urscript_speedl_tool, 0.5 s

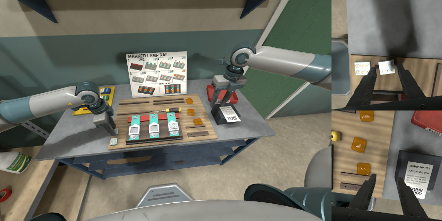R 278 429 417, 0 100 0, 99 0 10, 49. L -290 529 322, 0 100 -1, -30 1 95, 48. Base. Camera 579, 0 76 66, 100 0 0

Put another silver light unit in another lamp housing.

speedl(in_tool([0.000, 0.000, 0.000, 0.00, 0.00, 0.00]), a=5) # right
rq_move(158) # right
speedl(in_tool([0.000, 0.000, 0.033, 0.00, 0.00, 0.00]), a=5) # left
rq_move(159) # left
set_base([0.000, 0.000, 0.000])
